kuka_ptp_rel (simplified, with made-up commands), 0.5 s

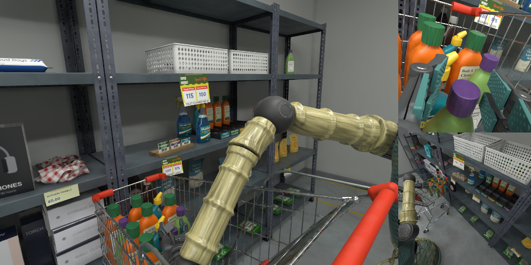R joints 109 -12 28 70 -94 -104 142, 880 -72 257, 25 -96 -16, -97 -25 0, 51. Torso joints 522. Base. Camera 778 573 709, 1 -98 -21, -100 0 -4

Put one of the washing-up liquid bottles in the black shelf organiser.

PTP_REL {A1 -0.06, A2 0.21, A3 -1.04, A4 0.19, A5 -0.41, A6 0.29, A7 0.15}
